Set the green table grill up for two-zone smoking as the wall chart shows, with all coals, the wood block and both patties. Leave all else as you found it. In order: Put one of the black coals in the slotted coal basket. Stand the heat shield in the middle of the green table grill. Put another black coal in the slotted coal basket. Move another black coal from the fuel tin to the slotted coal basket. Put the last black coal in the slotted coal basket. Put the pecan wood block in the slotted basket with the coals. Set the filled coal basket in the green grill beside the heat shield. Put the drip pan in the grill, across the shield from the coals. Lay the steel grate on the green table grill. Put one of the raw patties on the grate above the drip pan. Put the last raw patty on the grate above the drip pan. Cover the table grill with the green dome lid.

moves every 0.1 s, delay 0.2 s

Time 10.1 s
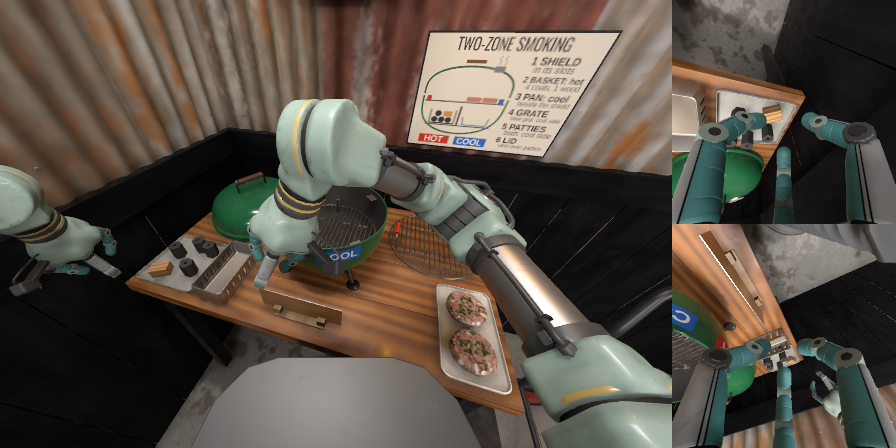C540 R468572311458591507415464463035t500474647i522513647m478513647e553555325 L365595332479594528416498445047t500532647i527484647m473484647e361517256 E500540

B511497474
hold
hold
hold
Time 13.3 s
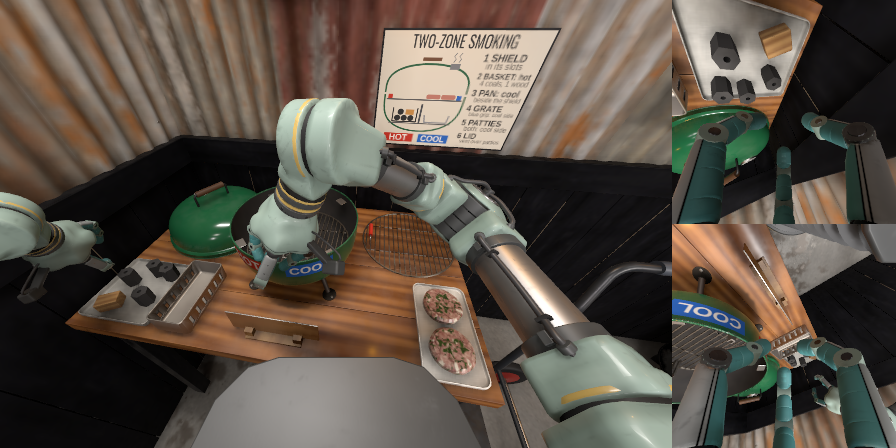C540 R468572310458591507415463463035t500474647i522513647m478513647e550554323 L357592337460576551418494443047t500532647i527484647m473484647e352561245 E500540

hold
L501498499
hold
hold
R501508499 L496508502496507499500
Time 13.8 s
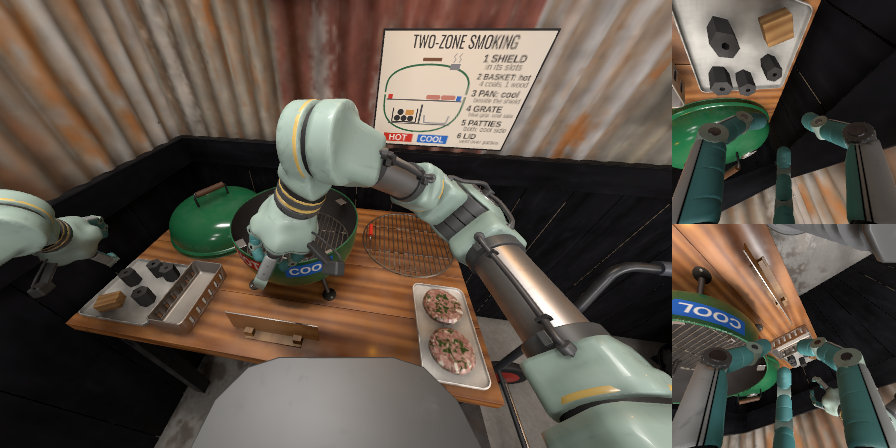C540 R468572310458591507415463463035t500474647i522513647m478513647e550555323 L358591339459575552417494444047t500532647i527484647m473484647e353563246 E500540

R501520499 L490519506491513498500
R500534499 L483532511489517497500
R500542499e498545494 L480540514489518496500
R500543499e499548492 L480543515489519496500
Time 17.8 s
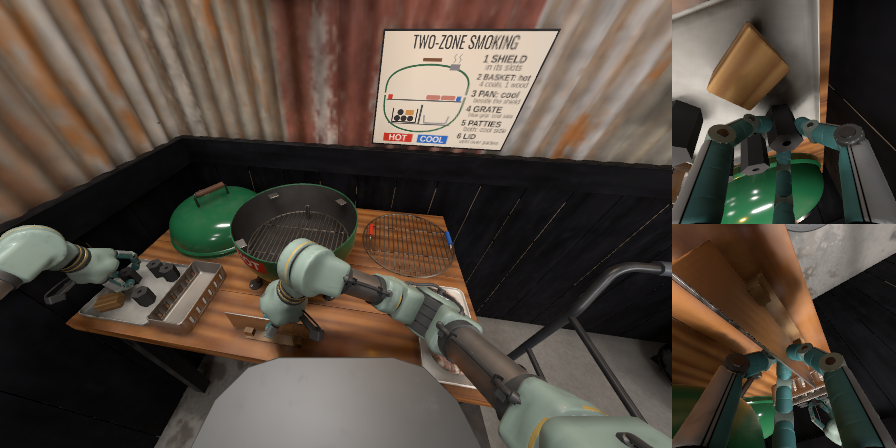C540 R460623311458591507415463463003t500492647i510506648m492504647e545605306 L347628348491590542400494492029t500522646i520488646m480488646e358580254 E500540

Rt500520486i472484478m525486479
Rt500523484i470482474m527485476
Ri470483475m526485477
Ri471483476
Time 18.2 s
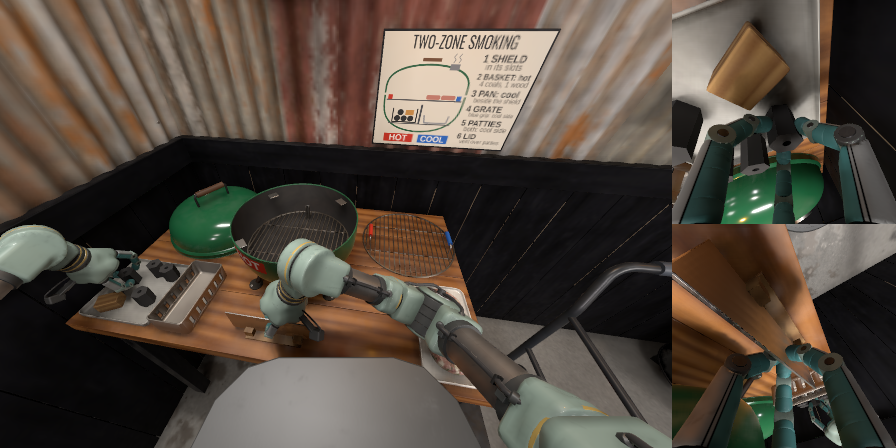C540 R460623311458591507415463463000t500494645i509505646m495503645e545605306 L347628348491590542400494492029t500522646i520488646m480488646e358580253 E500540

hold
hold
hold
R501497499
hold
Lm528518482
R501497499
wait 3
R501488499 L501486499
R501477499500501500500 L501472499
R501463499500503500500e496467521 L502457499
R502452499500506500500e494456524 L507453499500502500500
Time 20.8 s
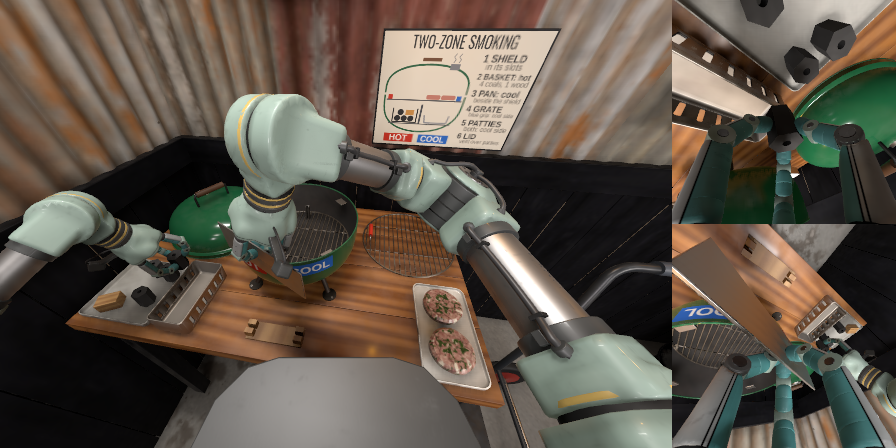C540 R461569322467591525407464509000t500494645i509505646m495503645e543544322 L394611349516590539413494549029t500522646i520488646m480488646e362581264 E500540

R507497537501520500500e499499500 L515499499500505500500
R507498538500520500500
R507498538500521500500
R507498538500521500500
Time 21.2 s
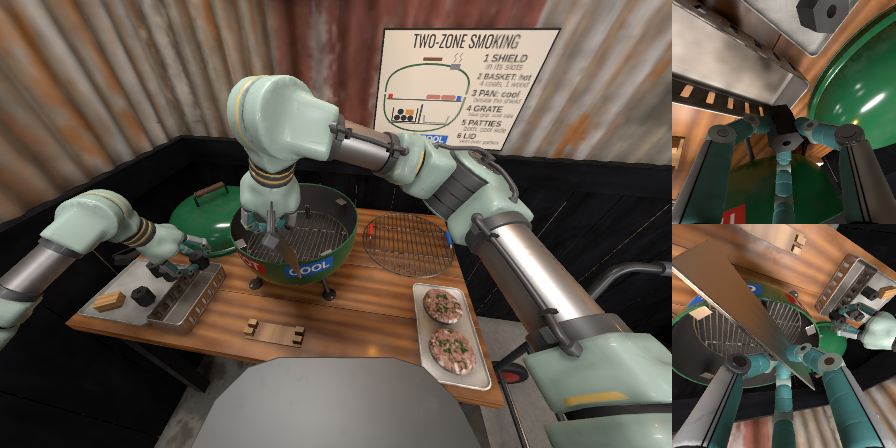C540 R464569337475591534413464533000t500494645i509505646m495502645e543541322 L403612349520591537420494559029t500522646i520488646m480488646e364583267 E500540

R507498537501521501500
R507499536501520500500
R507502534501520500500e486502498
R506507530501520500500
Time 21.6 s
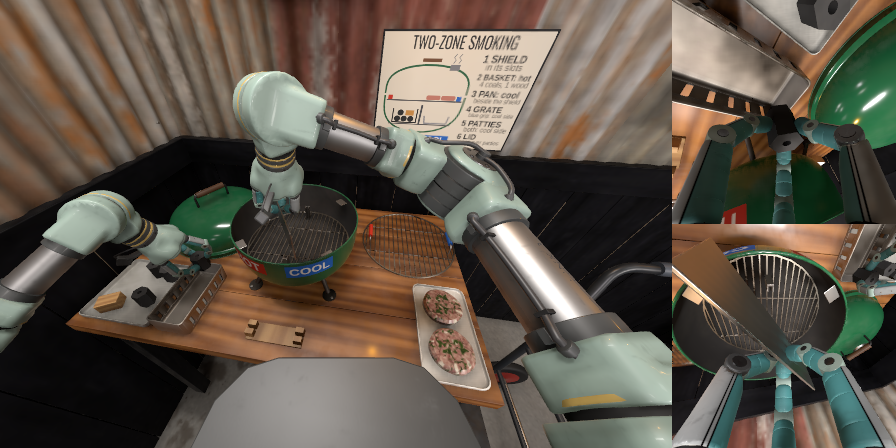C540 R466569352485591539425464556000t500494645i508505646m495502645e541539321 L403613349521591537420494559029t500522646i520488646m480488646e364583267 E500540

R505514525501521500500
R504519520501521500500
R503524515500520501500
R502527512500518501500
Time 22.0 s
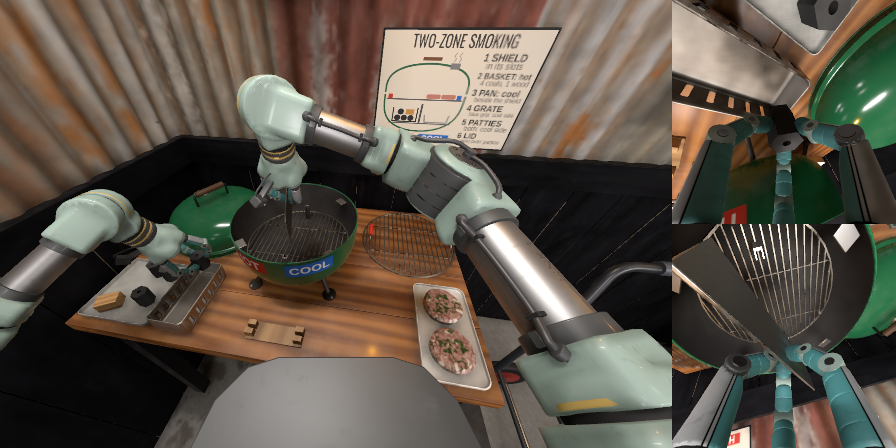C540 R468573364496591542442464573000t500494645i508505646m495502645e535539321 L403612349521591537420494559029t500522646i520488646m480488646e364582267 E500540

R502523508500515500500
R502516504501511500500
R501507501
hold
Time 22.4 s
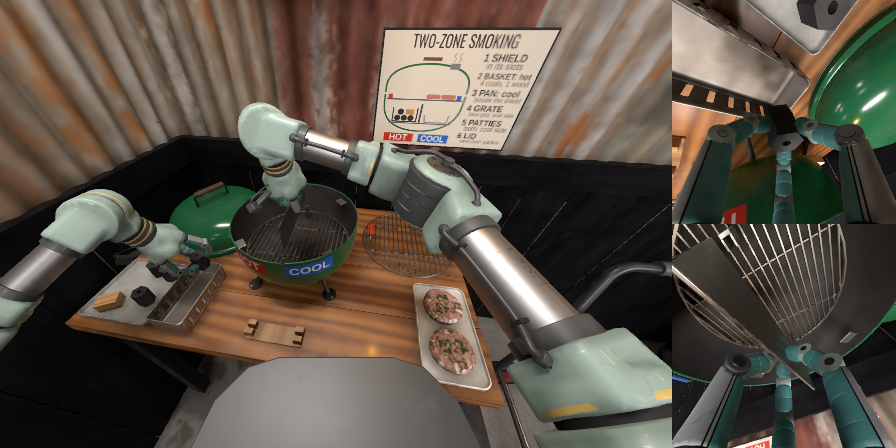C540 R469583369506591541460464585000t500494645i508505646m495502645e531543320 L403612349521591537420494559029t500522646i520488646m480488646e364582267 E500540

hold
hold
hold
hold
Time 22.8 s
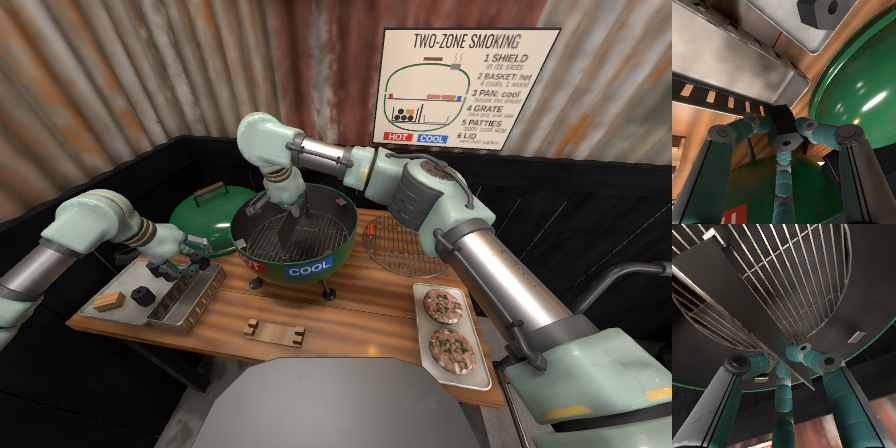C540 R469585369507591542463463585000t500494645i508505646m495502645e531544320 L403612349521591537420494559029t500522646i520488646m480488646e364582267 E500540

hold
hold
R502498498
R502498497
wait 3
R502496498502500501500
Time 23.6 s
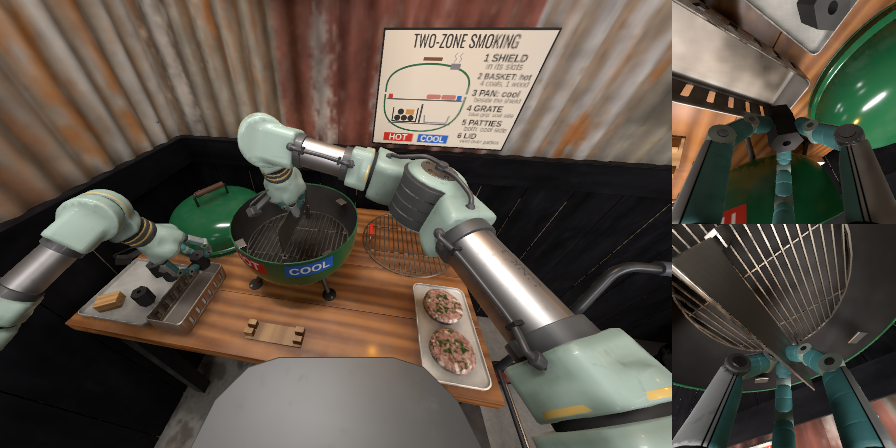C540 R469585369507591542463463585000t500494645i508505646m495502645e531544320 L403612349521591537420494559029t500522646i520488646m480488646e364582267 E500540

R502495498504499501500
R502495498505498502500
R501496498504498501500
R501500498503499501500
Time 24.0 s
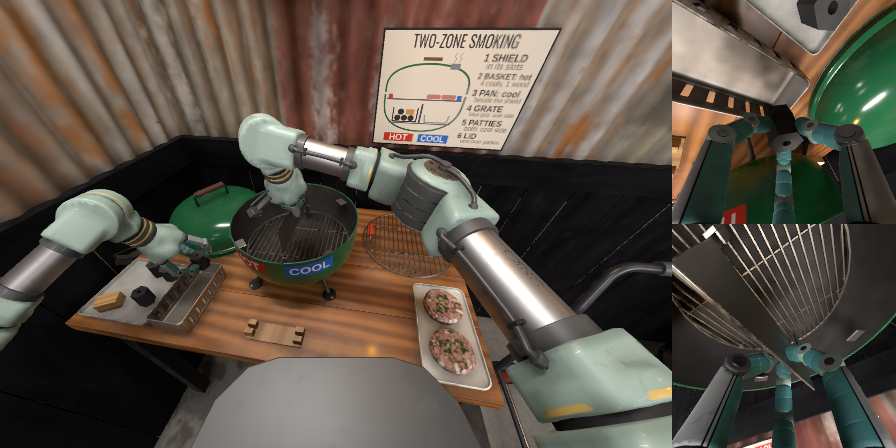C540 R470584369505589545462460583000t500494645i508505646m495502645e533544321 L403612349521591537420494559029t500522646i520488646m480488646e364582267 E500540

R502504498
R502507498
R501507498
R501506498
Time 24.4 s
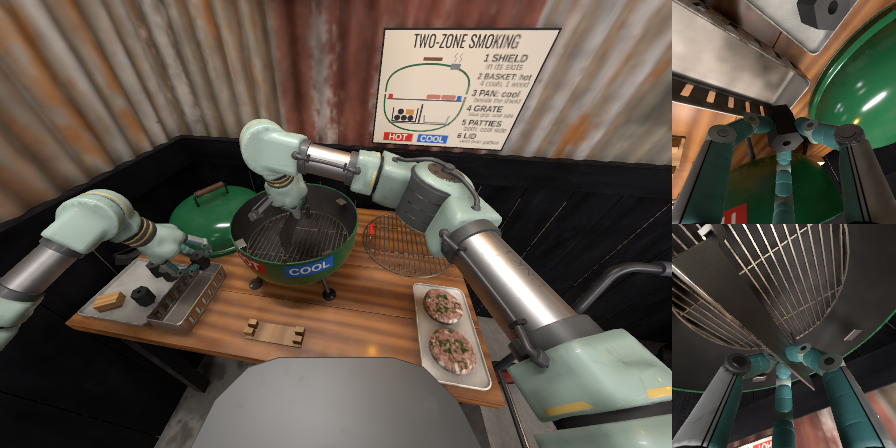C540 R470586369504588548462457582000t500494645i508505646m495502645e534546321 L403612349521591537420494559029t500522646i520488646m480488646e364582267 E500540

R501506498e498510500
R501504497499500500500e496509500
R501504496498500501500
R501503497497500501500
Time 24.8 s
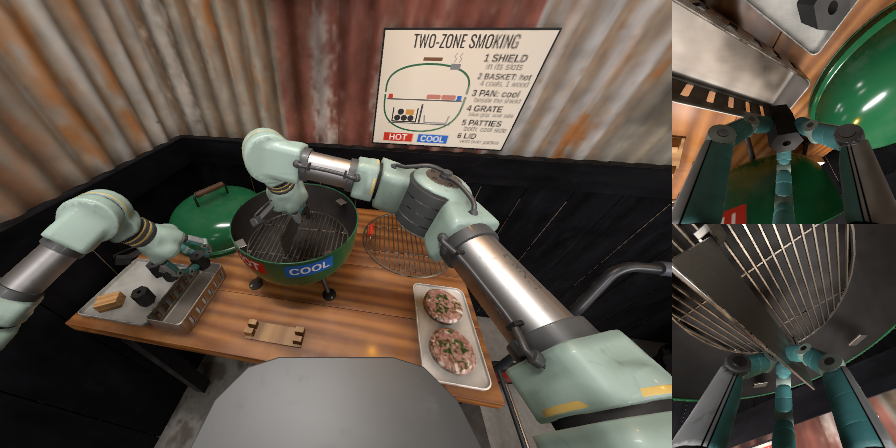C540 R470590369504588547462458582000t500494645i508505646m495502645e534549321 L403612349521591537420494559029t500522646i520488646m480488646e364583267 E500540

R501506499497500501500
R500509500497500501500
R501512500497500500500
R501515499
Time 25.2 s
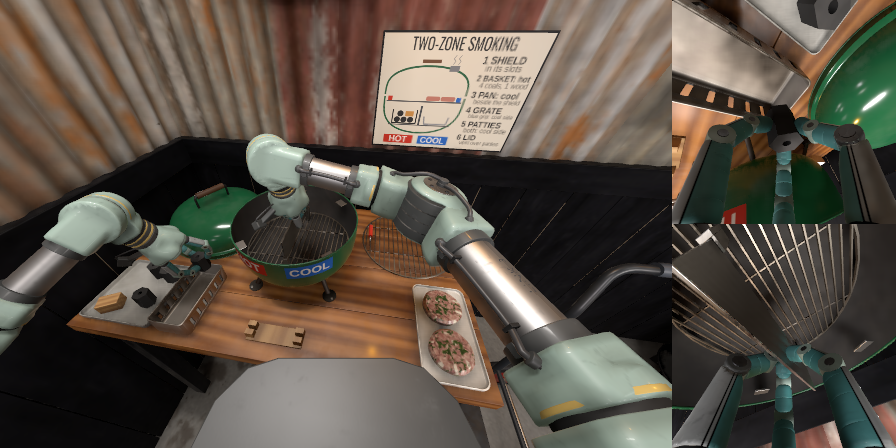C540 R470593369503590544462461584000t500494645i508505646m495503645e534552321 L403613349521591537420494559029t500522646i520488646m480488646e364583267 E500540

R501516499498500500500
R501515499
R501512499
R501507498
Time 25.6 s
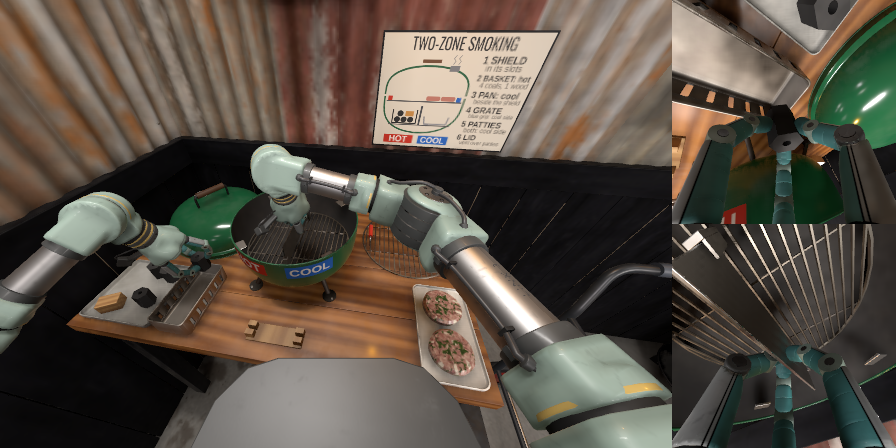C540 R470600369504591541462463585000t500494645i508505646m495503645e533556321 L403613349521591537420494559029t500522646i520488646m480488646e364583267 E500540

hold
hold
hold
R502498499t500511494i484491490m514492491 L502506500500501500500
R502499499t500501500i499500500m501500500 L502514500
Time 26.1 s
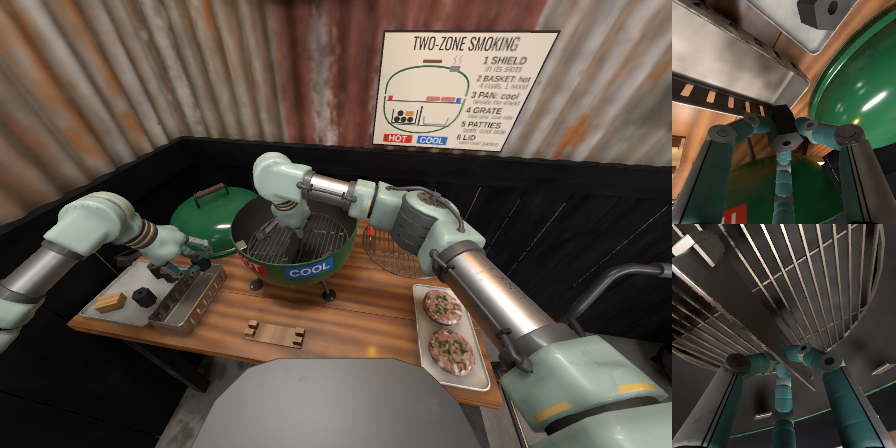C540 R470602369503591541462463585000t500494645i508505646m495502645e534558321 L403613349521591537420494559029t500522646i520488646m480488646e364583267 E500540

Rt500499500i501501500m499501500 L502520500
Rt500498499i502501499m498501499 L501521500t500479489m527518482
Rt500497499i502501499m497501499 L500522500
Rt500492500i506503499m493504500 L501521500
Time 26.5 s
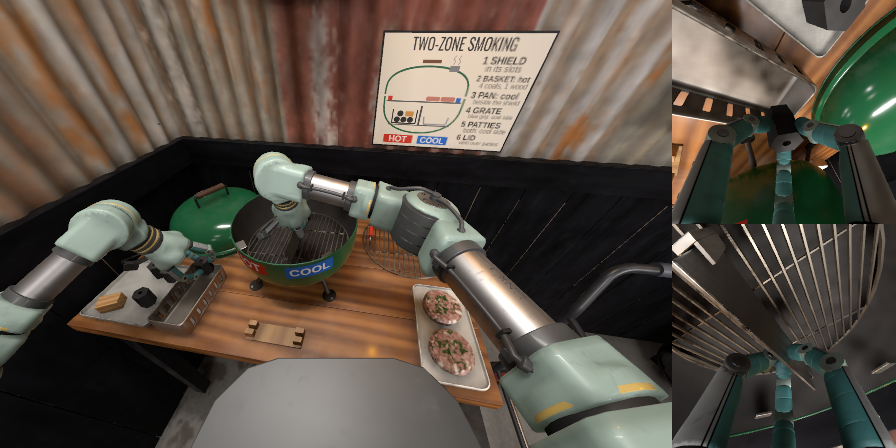C540 R470602369503591541462463585004t500492646i511507647m493504646e534558321 L403620350521591537420494560029t500522646i520488646m480489646e365587266 E500540

Rt500486501i511506500m489507501 L501519499
Ri508504500 L501516498t500483493i478514487m522514488
L501509499t500494498i492505497m508505497
Rt500498500i501500500m497502501 L501503499t500501500i501500500m499500500
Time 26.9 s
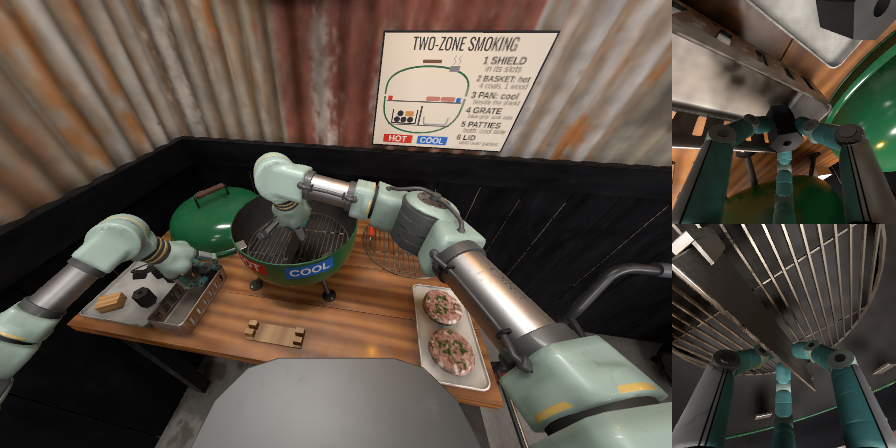C540 R470603369503591541462463585026t500479646i519511646m483509646e534558321 L403628350521591537420494560029t500522646i519489646m480489646e366591264 E500540

Lt500502500i501499500m498499500
L501499499t500502500i502498500m497498500
hold
Lt500501499
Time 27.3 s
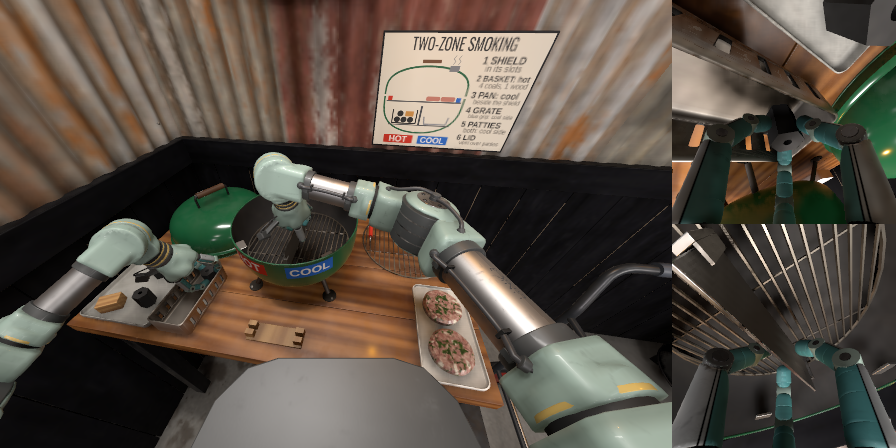C540 R470603369503591541462463585030t500477646i520511646m481511647e534558321 L403629350521591537420494560035t500525646i522488646m477488646e367592264 E500540

hold
hold
R501490495 L501486499
R500480491 L499473499500499500500t500503501i504498500m497498500
R500469488 L489463500498494501500t500504501
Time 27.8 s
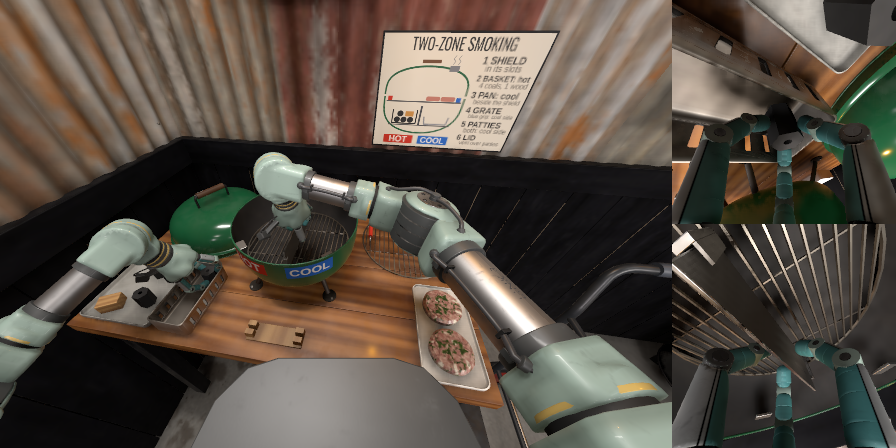C540 R470602369504591541462463585030t500477646i520511646m481511647e534557321 L403629350521591537420494560037t500526646i523487647m476487646e366591264 E500540

R502463488500499500500t500495500i503502500m496503500 L477463502496488501500t500504501m497498500e495478511
R507457493500493498500i504503500m495503500 L462474505495484501500i502499500e496482508
R515455499500487495500 L450487506495483501500e497487505
R526465505499482492500 L443497507495483502500t500501500
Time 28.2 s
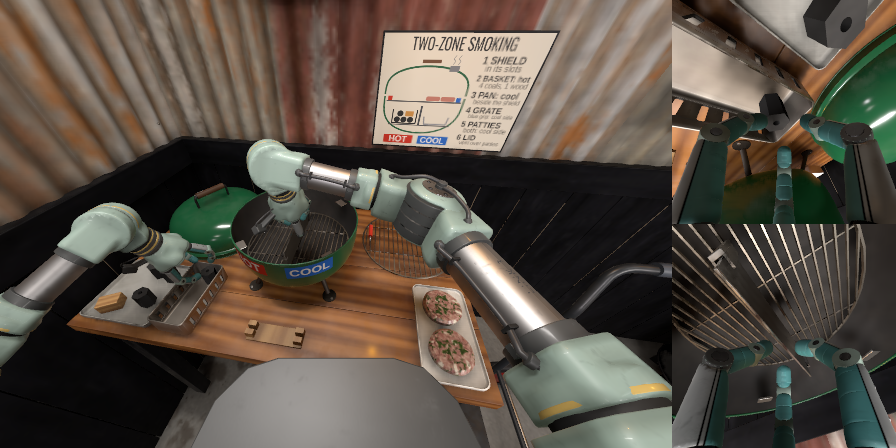C540 R470591366503591541461463584034t500475646i522512646m479512647e535548322 L398617351517592536415495552044t500530647i526485647m474485646e364583267 E500540

R535478508499481491500 L442499507496483502500
R540489509499481492500 L445499506496483502500
R541493509500482492500 L451499506497482502500
R541495509500482492500e529510502 L463499504497482503500
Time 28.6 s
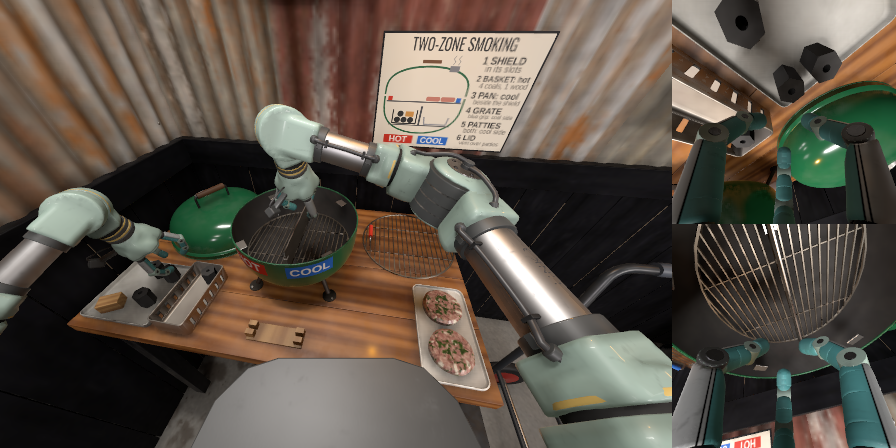C540 R480580368503591541440468573040t500472646i524514646m476514647e545544322 L376616354508594532405497532046t500531647i527484647m473485646e363579267 E500540

R540495509500482492500e529513500 L475499503498483503500
R540495509500481492500 L487498501499489502500
R541496509499481491500
R541494510500482491500
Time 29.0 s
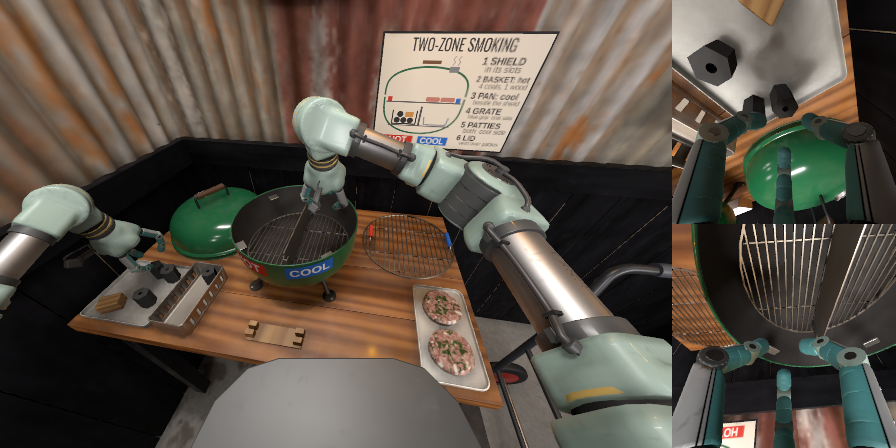C540 R494578372502591542421475557040t500472646i524514646m476514647e557547322 L362616356498595530401495511046t500531647i527484647m473485646e363578270 E500540

R540494509500482492500
R540495509500482492500
R540495509500481492500e522513497
R540496509500481491500e519513496
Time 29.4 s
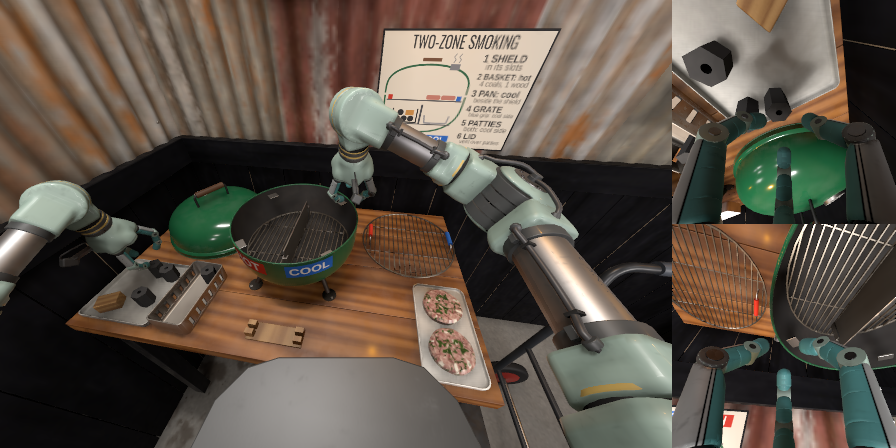C540 R509576376501591542408485536040t500472646i524514646m476514647e568549321 L362615356497596529401495509046t500531647i527484647m473485646e363577270 E500540

R540495509500481492500e519514495
R540495509500482492500
R541495510500482492500
R540496509500482491500
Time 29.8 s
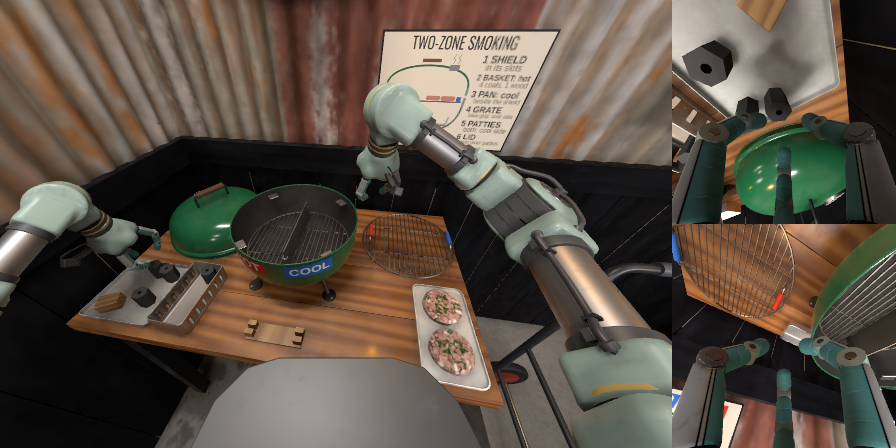C540 R524575379501591542401495512040t500472646i524514646m476514647e577554319 L361616356497596529401495509046t500531647i527484647m473485646e363577270 E500540

R540495509500481491500
R540495509500481491500
R538495509500481492500
R533496507501482492500e506511497
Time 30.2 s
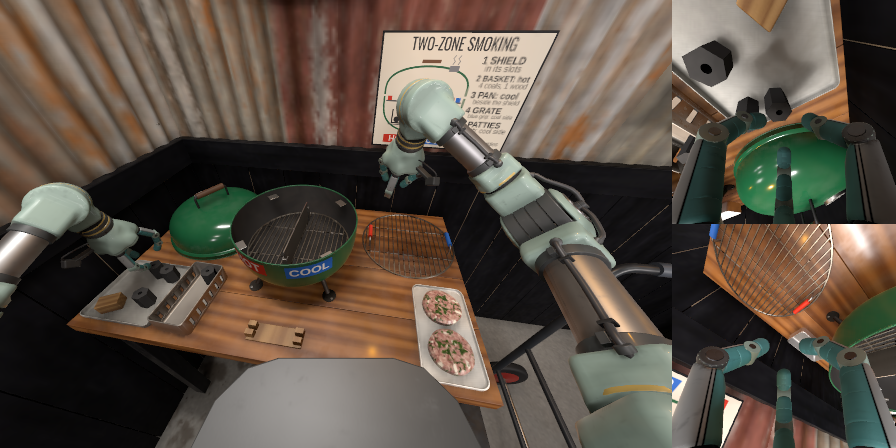C540 R539574383501591542401506488040t500472646i524514646m476514647e583556317 L361616356497596529401495509046t500531647i527484647m473485646e363578270 E500540

R524497505501483492500e502508499
R514498502500488494500e499505500
hold
hold
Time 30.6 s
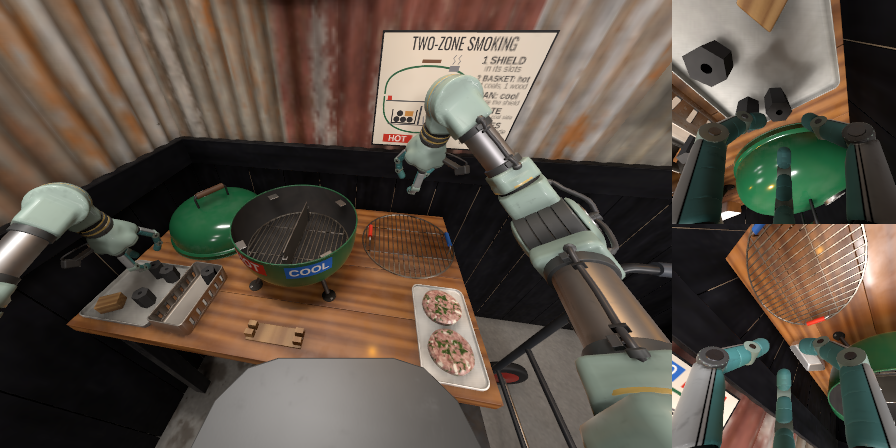C540 R550573386500591542408516465040t500472646i524514646m476514647e586558315 L361616356497596529401495509046t500531647i527484647m473485646e363578270 E500540

hold
hold
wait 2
L500507500500501500500
L500516501
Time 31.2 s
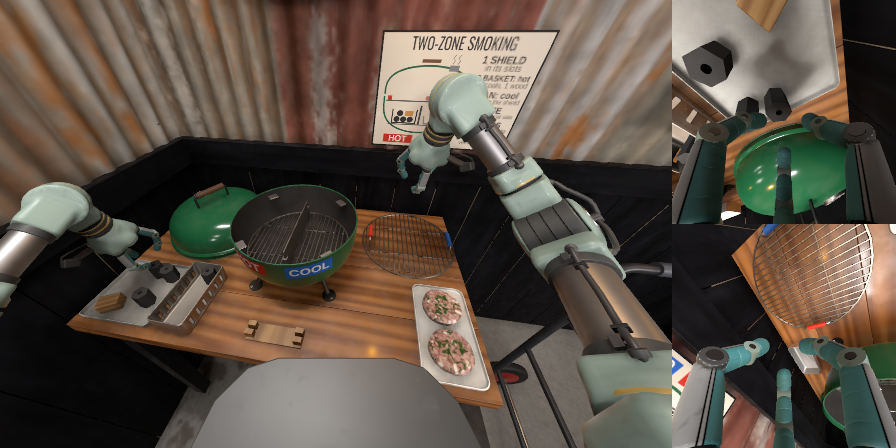C540 R550573387501591542409518463040t500472646i524514646m476514647e586558315 L361616356497596529401495509046t500531647i527484647m473485646e363578270 E500540

L500523501500501500500
L500522500500501500500t500496500i496502500m503502500
L501520499t500495500i496503500m504502500
L501516499t500495500i496503500m504502500
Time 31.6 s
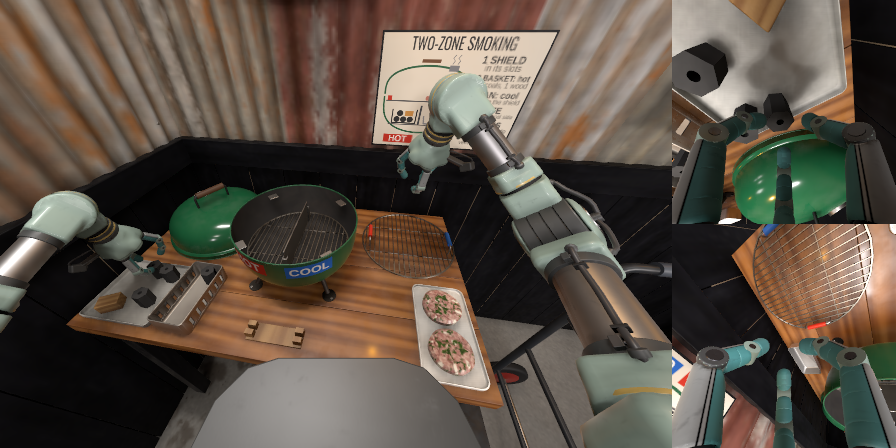C540 R550573387501591542409518463040t500472646i524514646m476514647e586558315 L361624356498596529401495510045t500530647i526485647m473485646e364581269 E500540

L501510499t500495500i496503500m504502500
Lt500495500i495502500m504502500
Lt500495500i495502500m504502500
Lt500499500i499501500m501500500
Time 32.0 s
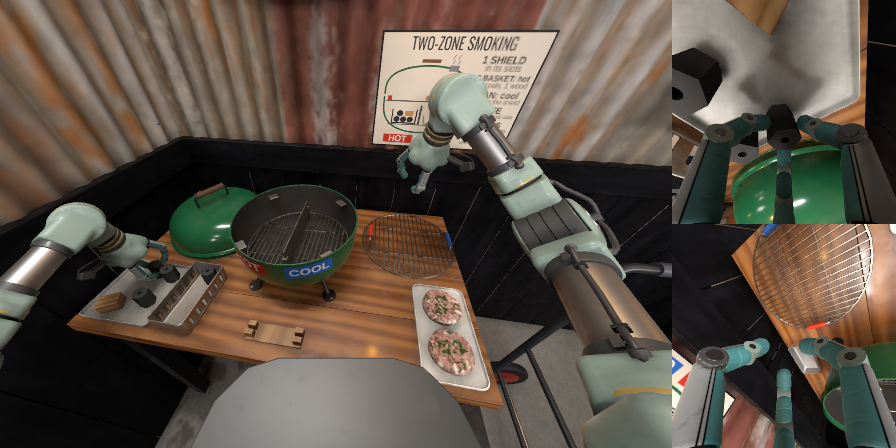C540 R550573387501591542409518463040t500472646i524514646m476514647e586558315 L361629356498596529401495511033t500524647i521488647m478487647e365583269 E500540

Lt500496498i494504497m506503497
Lt500492496i489507494m511506495
Lt500489495i486508493m514508493
L501496499
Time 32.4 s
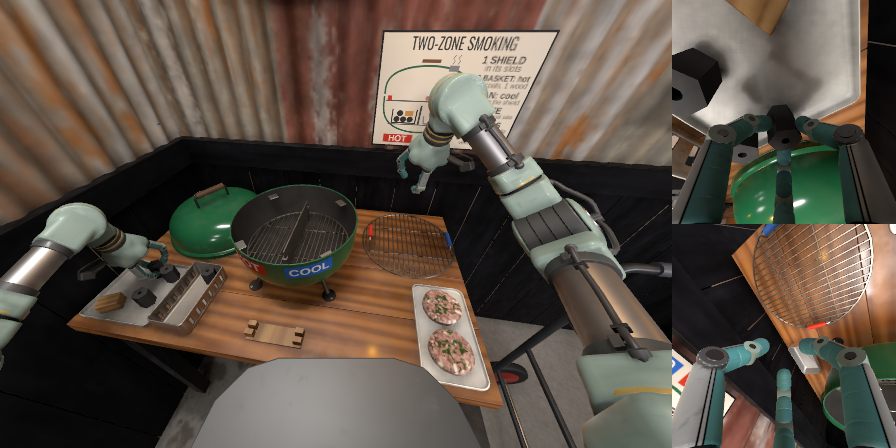C540 R550573387501591542409518463040t500472646i524514646m476514647e586558315 L361629356498596529401495511030t500523646i520489646m479488646e364583269 E500540

L501486499m513507494
L501473499
L502460498500499501500
L505454497500497500500
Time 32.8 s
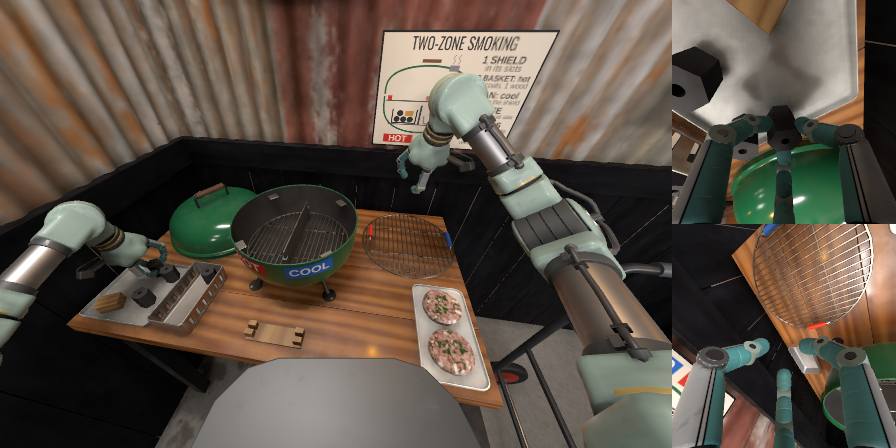C540 R550573387501591542409518463040t500472646i524514646m476514647e586558315 L361625356498596529401495510029t500522646i520489646m480488646e364581269 E500540

L512460495500491500500
L519472493500485500500
L524486492500481500500
L525495491500480500500
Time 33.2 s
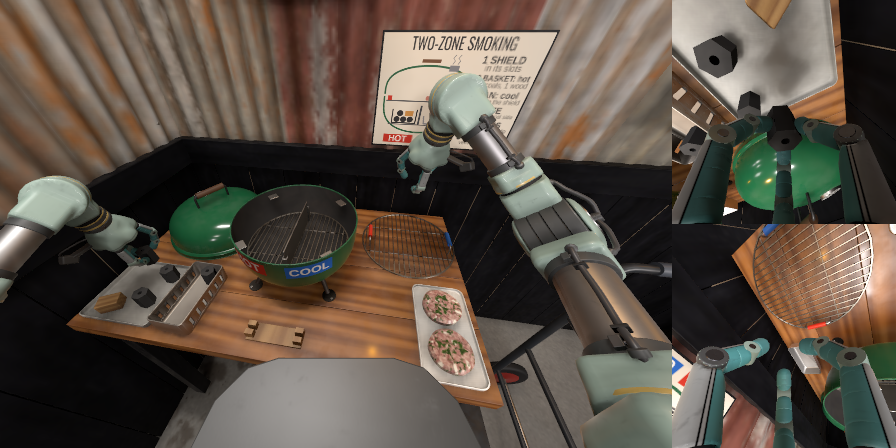C540 R550573387501591542409518463040t500472646i524514646m476514647e586558315 L364611355495596529400494500029t500522646i520489646m480488646e362575270 E500540

L525499491500480500500
L525500491500480500500
L525500491500479499500
L525500492500479499500
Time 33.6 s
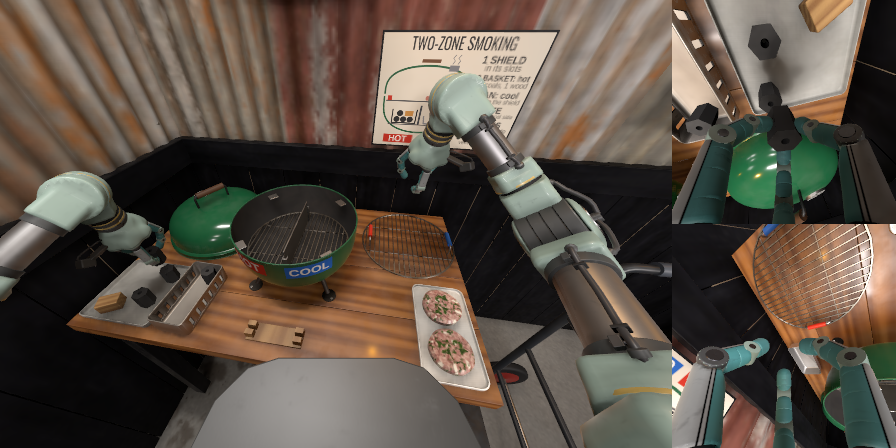C540 R550573387501591542409518463040t500472646i524514646m476514647e586558315 L373610352487596527403494475029t500522646i520489646m480488646e362573271 E500540

L525500492500479500500
L526500492500479500500
L526501491500479500500
L525501491500479500500
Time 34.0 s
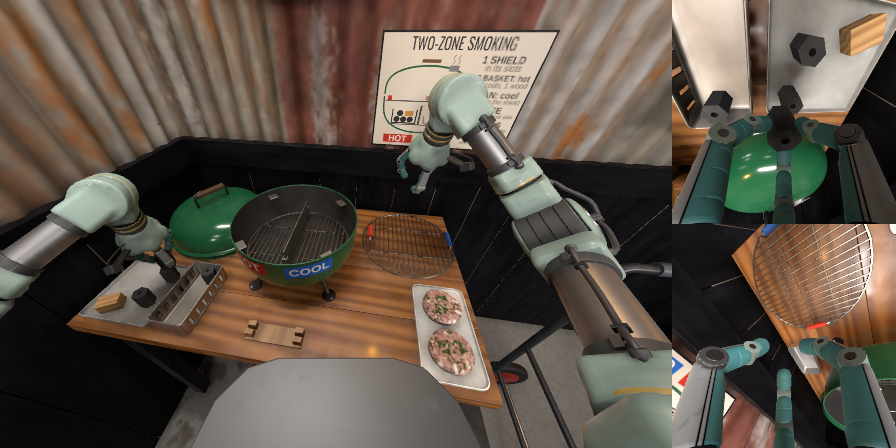C540 R550573387501591542409518463040t500472646i524514646m476514647e586558315 L382611349481596522414494450029t500522646i520489646m480488646e364572274 E500540

L524500491500480500500m512508495
L523500492500481500500
L519500493500484499500e509497515
L514499495500488499500t500492497i489507495m510506496e508500512
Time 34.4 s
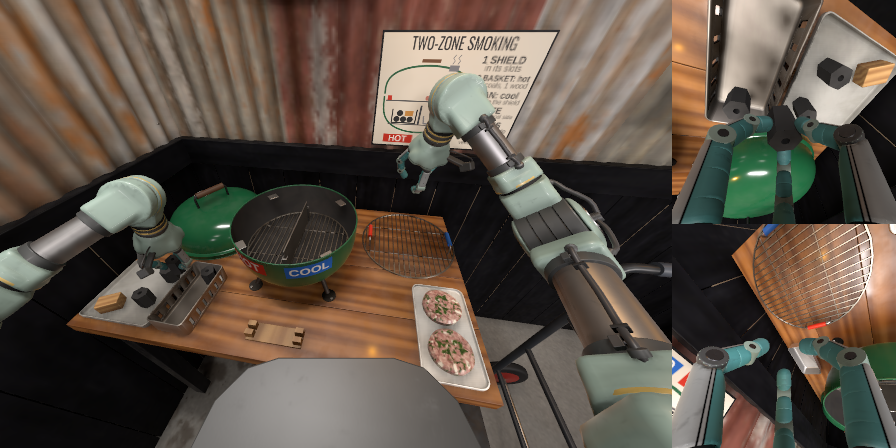C540 R550573387501591542409518463040t500472646i524514646m476514647e586558315 L391612346475595517430494429029t500522646i520489646m480488646e366570279 E500540

L508499497500493500500t500494498i491505496m508505497
R501499498 L504498498
hold
Lt500493497
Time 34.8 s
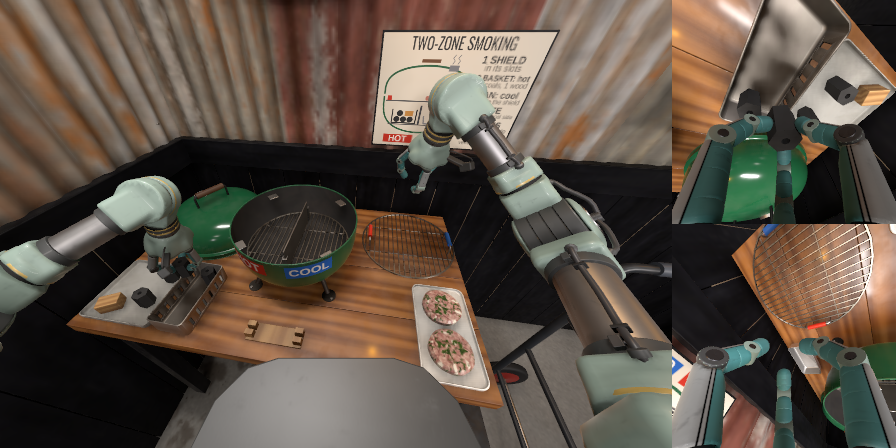C540 R550573387501591542409518463040t500472646i524514646m476514647e586558315 L394612345474595514438494422030t500522646i520489646m479488646e367569282 E500540

hold
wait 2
L501507499
L501515498500501500500
L501520498
